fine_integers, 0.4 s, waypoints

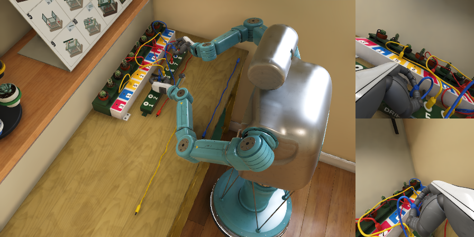R 611 -268 951, 78 26 -57, 33 -94 2, 1, tips 18 35 106, 19 57 108, 7 45 62. L 635 -156 850, 44 -82 -37, -87 -49 5, 1, tips 18 -35 105, 22 -57 107, 7 -45 63. Base. Camera 119 816 2035, 23 -54 -81, -92 -39 0
61052,-26801,95133,-26328,-4611,-13802,147,1840,3472,10575,1862,5742,10783,663,4495,6180,63470,-15625,84966,19113,-10776,12616,127,1814,-3487,10541,2168,-5683,10668,675,-4544,6254,0,0,0

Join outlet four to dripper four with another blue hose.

61122,-26812,95095,-26349,-4641,-13782,0,1840,4272,10275,2062,4842,10183,663,4495,6280,63518,-15580,84762,19131,-10771,12596,38,2114,-5287,9641,2268,-3983,9468,679,-4538,6177,-13,3,1
